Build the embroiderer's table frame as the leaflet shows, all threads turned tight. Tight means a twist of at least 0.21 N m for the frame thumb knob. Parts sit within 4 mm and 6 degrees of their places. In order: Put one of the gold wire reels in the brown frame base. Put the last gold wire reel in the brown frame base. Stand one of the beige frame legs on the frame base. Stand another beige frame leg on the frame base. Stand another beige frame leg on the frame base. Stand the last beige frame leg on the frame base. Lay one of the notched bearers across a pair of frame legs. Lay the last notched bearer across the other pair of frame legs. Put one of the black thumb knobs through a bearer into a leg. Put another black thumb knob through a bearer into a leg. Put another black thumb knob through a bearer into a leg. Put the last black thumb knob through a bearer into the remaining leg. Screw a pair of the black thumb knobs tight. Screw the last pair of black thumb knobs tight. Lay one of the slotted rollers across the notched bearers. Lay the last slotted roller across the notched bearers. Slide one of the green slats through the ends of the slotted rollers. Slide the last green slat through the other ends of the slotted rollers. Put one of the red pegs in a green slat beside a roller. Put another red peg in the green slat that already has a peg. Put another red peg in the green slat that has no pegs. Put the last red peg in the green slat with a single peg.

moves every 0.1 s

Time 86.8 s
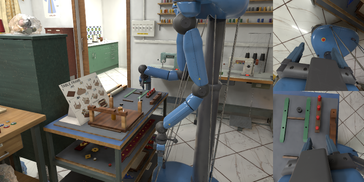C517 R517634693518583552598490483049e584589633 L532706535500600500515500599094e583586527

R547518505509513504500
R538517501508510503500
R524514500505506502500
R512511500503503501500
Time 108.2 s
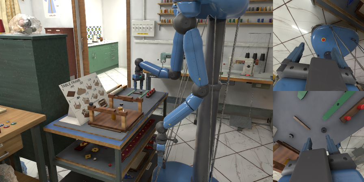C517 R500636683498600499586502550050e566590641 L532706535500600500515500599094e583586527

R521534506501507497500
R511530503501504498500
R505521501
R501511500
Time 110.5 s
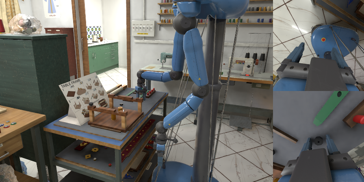C517 R504660684500600500589500545048e570590639 L532706535500600500515500599094e583586527

hold
R500500500500500500460
hold
hold
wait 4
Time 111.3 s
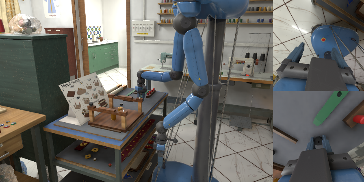C517 R504660684500600500589500545028e570590639 L532706535500600500515500599094e583586527

R500487499
R498474499500499500500
R494466496500497500500
R488461492500494500500
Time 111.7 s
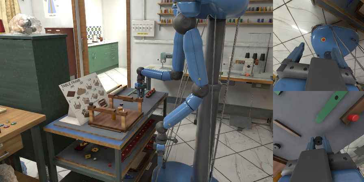C517 R503653683500600500589500546028e570590639 L532706535500600500515500599094e583586527

R478461484500490500500
R469465476499486500500
R464471468499483499500
R461476462500481500500
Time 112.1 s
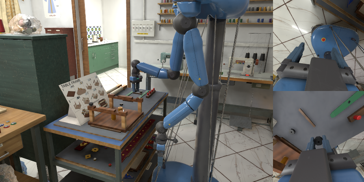C517 R493636675500600500579500561028e563589641 L532706535500600500515500599094e583586527

R462480458500480500500
R465483454499480500500
R469486451499480500500
R472487449499481500500
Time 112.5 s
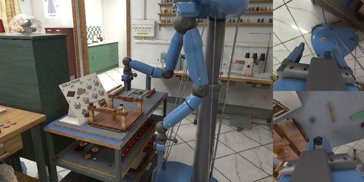C517 R475627653500600501554499584028e552587641 L532706535500600500515500599094e583586527

R475488447499481500500
R478489445499481500500
R482490443499481501500
R486491442500482501500
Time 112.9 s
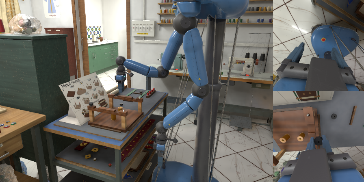C517 R465622628500600500527500596028e542585635 L532706535500600500515500599094e583586527

R490492442500483500500
R493492441499483500500
R497492441499483500500
R501493441499483500500
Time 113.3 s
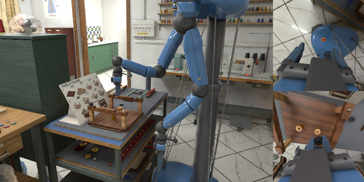C517 R462618602500600500500500600028e535581625 L532706535500600500515500599094e583586527

R504493440499483500500
R507493441500483500500
R511494442500484500500
R514496444499485500500
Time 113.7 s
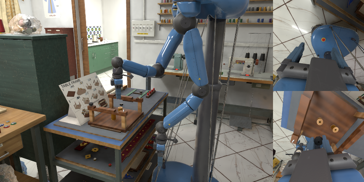C517 R464616578500600501477499597028e532577614 L532706535500600500515500599094e583586527

R515497449499486500500
R515498455499487500500
R514501464499490500500
R512503473500493500500
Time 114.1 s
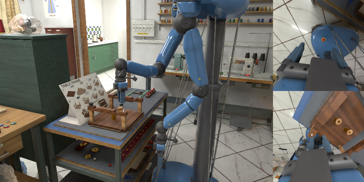C517 R471615555500600500456500590028e532574604 L532706534500600500515500599094e583586527

R508504483500495500500
R504504490499497500500
R502504496
R501502499
